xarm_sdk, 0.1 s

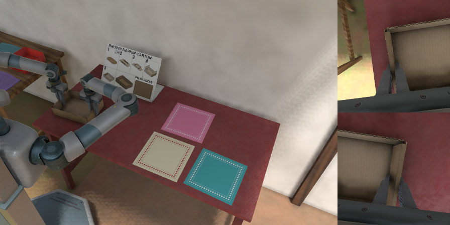R 578 -103 827, 1 2 -100, -1 -100 -2, 22. L 583 141 826, 0 -1 -100, -1 -100 1, 9. Base. Camera -519 -985 2158, 67 23 -70, 34 -94 2
right.set_servo_cartesian([577.7, -102.8, 826.7, -178.6, -0.4, -0.7])
right.set_gripper_position(149)
left.set_servo_cartesian([582.5, 141.0, 826.2, 179.7, -0.2, -0.7])
left.set_gripper_position(59)
base.move(0.0, 0.0, 0.0)

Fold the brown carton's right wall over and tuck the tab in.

right.set_servo_cartesian([578.1, -107.6, 825.1, -180.0, -0.1, -0.7])
right.set_gripper_position(109)
left.set_servo_cartesian([582.8, 142.5, 825.8, 179.6, -0.2, -0.7])
left.set_gripper_position(40)
base.move(-0.1, -0.1, 0.0)
